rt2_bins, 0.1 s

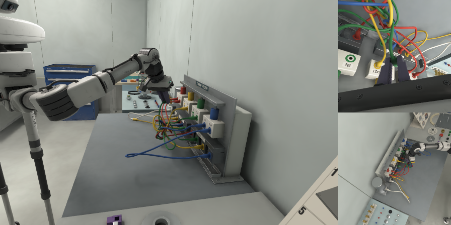R 814 176 1007, 28 40 -87, -91 41 -11, 13. Base. Camera 926 -680 1240, -10 94 -32, 99 13 5

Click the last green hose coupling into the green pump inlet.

0 135 122 129 133 128 106 255 128 128 128
